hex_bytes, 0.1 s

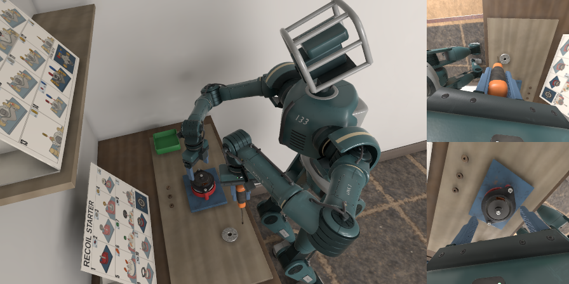R -145 890 839, -1 100 0, 53 0 85, 92. L 11 747 581, 1 100 -3, -100 1 -4, 29. Base. Camera 1030, -6 67 74, 100 10 0

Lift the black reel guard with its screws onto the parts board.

8008008007F88017F12948F0764804800800800FEB800800800
